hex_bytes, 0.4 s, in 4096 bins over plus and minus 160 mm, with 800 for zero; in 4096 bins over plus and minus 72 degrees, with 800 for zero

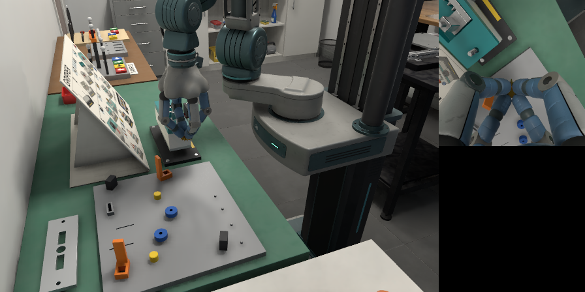R -81 387 699, 0 100 -1, 47 -1 -88, 10, tips 0 -15 156, 14 0 156, 0 14 156, -14 0 156. Base. Camera 1359, 0 53 85, 100 1 0

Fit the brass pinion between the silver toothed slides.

84941F59B8087FEB2DFF5800800800800800800800800800800800800800800800
